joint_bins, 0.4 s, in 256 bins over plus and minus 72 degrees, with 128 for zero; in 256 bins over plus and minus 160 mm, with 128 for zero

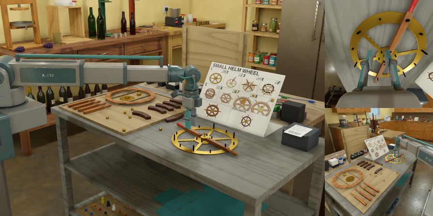R joints 40 88 153 153 0 -87 42, 640 -490 77, 0 0 -100, 99 14 0, 30. Torso joints 606. Camera -558 -1486 703, 67 66 -33, 70 -72 0

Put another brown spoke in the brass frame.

116 127 98 98 128 128 113 80 128
